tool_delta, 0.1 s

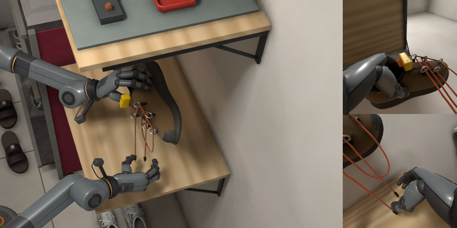R -4 1473 894, 24 38 89, 96 5 -27, 50, tips 17 12 124, 26 79 125, 6 80 125, -13 41 67. L -12 1283 1008, 97 17 -15, -18 98 -4, 58, tips 17 -9 124, 27 -81 125, 6 -85 125, -16 -88 121. Camera 1558, 4 81 59, 100 -5 0

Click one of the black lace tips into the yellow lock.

R499500498500509500481t500509500i499488500m500488500r500500500 L500499499501500500485t506449484i500528494m500515498r494506500
